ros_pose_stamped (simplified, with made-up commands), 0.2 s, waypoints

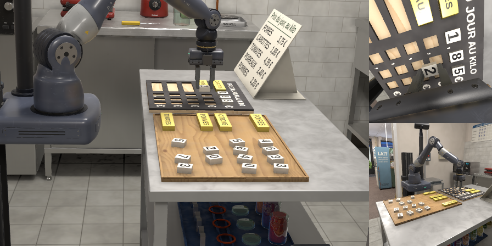R 515 254 69, 0 0 -100, 100 2 0, 35. Base. Camera 267 -1739 594, 9 95 -31, 100 -8 4
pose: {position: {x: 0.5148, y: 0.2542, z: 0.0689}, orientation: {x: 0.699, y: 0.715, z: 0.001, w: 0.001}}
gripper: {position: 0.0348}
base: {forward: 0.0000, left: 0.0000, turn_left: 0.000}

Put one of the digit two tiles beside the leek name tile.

pose: {position: {x: 0.5282, y: 0.2964, z: 0.0617}, orientation: {x: 0.701, y: 0.713, z: 0.004, w: 0.000}}
gripper: {position: 0.0259}
base: {forward: 0.0001, left: 0.0000, turn_left: 0.000}
